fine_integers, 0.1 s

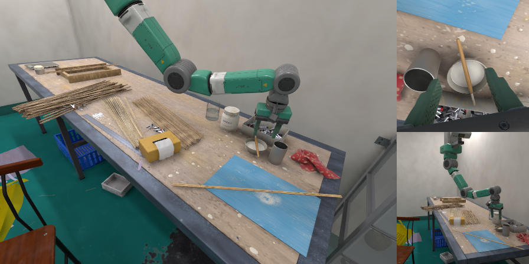R 540 178 141, -5 17 -98, -94 -33 -1, 60. Base. Camera 576 -466 497, -38 75 -54, 87 49 8
53986,17823,14093,-24718,17494,2093,6008,0,0,0

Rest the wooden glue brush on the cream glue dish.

54006,17823,15069,-24744,17508,2142,6008,0,-2,0
